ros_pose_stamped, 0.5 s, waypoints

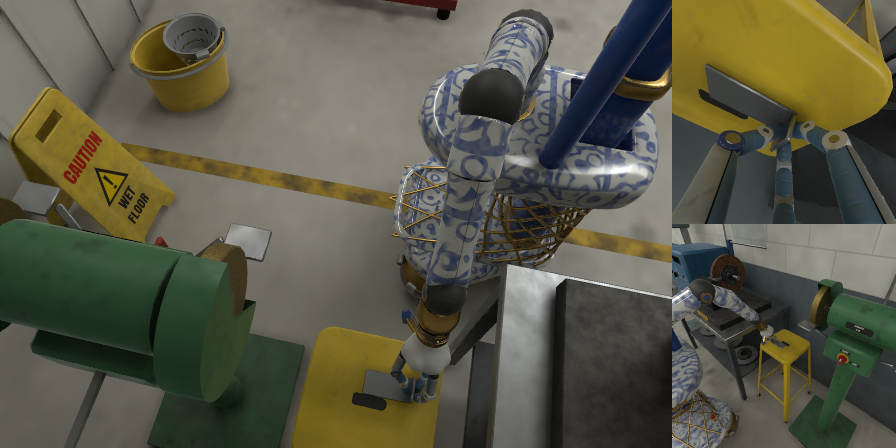R 137 661 674, 1 51 -86, -100 0 -1, 11, tips 0 -13 147, 12 7 147, -12 7 147. Camera 245 851 1727, 11 -44 -89, -98 -22 -1
pose: {position: {x: 0.1375, y: 0.6615, z: 0.6745}, orientation: {x: -0.683, y: 0.681, z: 0.182, w: 0.192}}
gripper: {position: 0.0111}
thumb: {thumb_x: 0.0000, thumb_y: -0.0131, thumb_z: 0.1470}
index: {index_x: 0.0121, index_y: 0.0068, index_z: 0.1468}
middle: {middle_x: -0.0120, middle_y: 0.0069, middle_z: 0.1467}

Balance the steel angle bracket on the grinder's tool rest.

pose: {position: {x: 0.1370, y: 0.6616, z: 0.6745}, orientation: {x: -0.683, y: 0.681, z: 0.182, w: 0.192}}
gripper: {position: 0.0027}
thumb: {thumb_x: 0.0000, thumb_y: -0.0128, thumb_z: 0.1460}
index: {index_x: 0.0050, index_y: 0.0027, index_z: 0.1455}
middle: {middle_x: -0.0064, middle_y: 0.0039, middle_z: 0.1452}
